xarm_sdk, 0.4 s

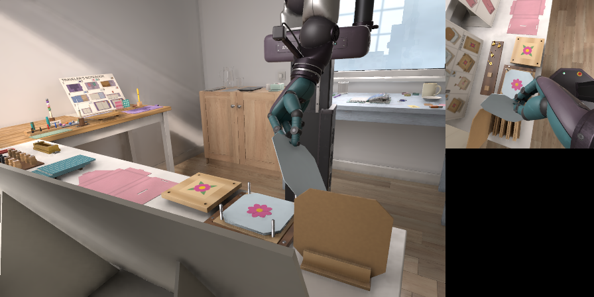R 457 69 166, 64 37 -67, -14 -80 -58, 0, tips 15 40 124, 25 51 126, 6 52 125, -10 42 56, -22 42 51. Base. Camera 974 199 331, -83 -46 -31, -46 88 -6
arm.set_servo_cartesian([456.5, 68.8, 165.8, -139.1, -27.2, -31.8])
arm.set_gripper_position(0)
arm.move_thumb(14.7, 40.4, 124.2)
arm.move_index(24.6, 50.9, 125.7)
arm.move_middle(5.9, 52.1, 125.0)
arm.move_ring(-10.1, 41.9, 56.3)
arm.move_little(-21.7, 41.8, 51.3)
base.move(0.0, 0.0, 0.0)

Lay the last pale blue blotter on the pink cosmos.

arm.set_servo_cartesian([446.2, 28.1, 143.4, -124.5, -9.5, -78.8])
arm.move_thumb(16.6, 55.5, 118.1)
arm.move_index(22.3, 44.2, 123.3)
arm.move_middle(5.4, 45.7, 121.9)
arm.move_ring(-10.1, 42.4, 55.8)
arm.move_little(-21.3, 41.7, 51.3)
base.move(0.0, 0.2, 0.0)
